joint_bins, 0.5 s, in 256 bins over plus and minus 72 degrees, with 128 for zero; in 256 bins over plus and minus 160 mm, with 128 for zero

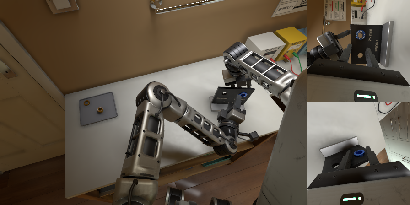R joints 100 -12 -124 33 -77 93 31, 586 -71 107, 8 -43 -90, 13 -89 44, 44. L joints 91 9 -122 109 -5 -87 -161, 512 -40 107, 97 -22 -12, -7 21 -97, 42. Torso joints 296. Base. Camera 84 174 690, 52 15 -84, 22 -98 -4

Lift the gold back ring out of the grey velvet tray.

155 138 136 171 124 122 123 102 143 195 109 163 88 177 143 86 129 128 128 128
